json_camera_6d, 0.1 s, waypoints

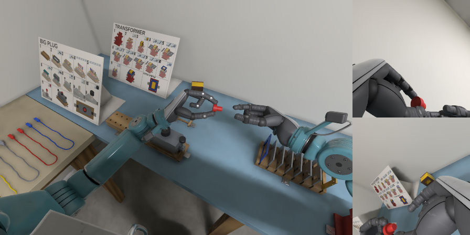R 171 -15 441, -97 -18 18, 24 -46 86, 25, tips 15 19 124, 15 74 125, 7 43 74. L 99 -28 453, 97 19 -16, -18 98 7, 8, tips 15 -31 124, 15 -62 126, 7 -45 62. Base. Head 15 48. Camera 577, 0 -67 -74
{"right": {"position": [0.171, -0.015, 0.441], "rotation": [0.075, -0.871, -0.485, 0.243, -0.456, 0.856], "gripper": 0.025, "thumb": [0.015, 0.019, 0.124], "index": [0.015, 0.074, 0.125], "middle": [0.007, 0.043, 0.074]}, "left": {"position": [0.099, -0.028, 0.453], "rotation": [-0.167, 0.041, -0.985, -0.184, 0.980, 0.072], "gripper": 0.008, "thumb": [0.015, -0.031, 0.124], "index": [0.015, -0.062, 0.126], "middle": [0.007, -0.045, 0.062]}, "base": [0.000, 0.000, 0.000], "head": [0.263, 0.838]}

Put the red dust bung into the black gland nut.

{"right": {"position": [0.212, 0.001, 0.434], "rotation": [-0.049, -0.864, -0.501, 0.230, -0.498, 0.836], "gripper": 0.024, "thumb": [0.015, 0.019, 0.124], "index": [0.015, 0.074, 0.125], "middle": [0.007, 0.043, 0.074]}, "left": {"position": [0.092, -0.027, 0.456], "rotation": [-0.125, 0.065, -0.990, -0.252, 0.963, 0.095], "gripper": 0.000, "thumb": [0.016, -0.041, 0.121], "index": [0.017, -0.052, 0.122], "middle": [0.007, -0.045, 0.062]}, "base": [0.000, 0.000, 0.000], "head": [0.263, 0.838]}
